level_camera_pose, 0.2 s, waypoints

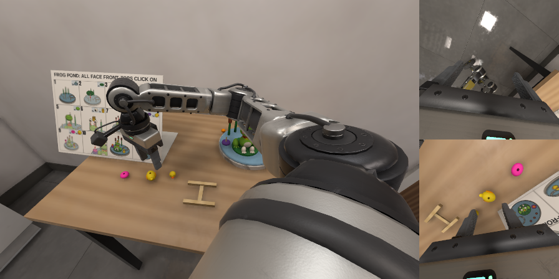R -181 338 311, 1 100 0, -82 1 57, 56. L -458 276 -129, 0 100 0, -13 0 99, 110. Base. Head -53 39. Camera 409, 0 63 77, 100 0 0
R455585328501600500418501557056 L385569218500600500487500599110 B500500500 E500500

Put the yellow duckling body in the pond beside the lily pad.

R453586327500600500417499555056 L386569218 E501500
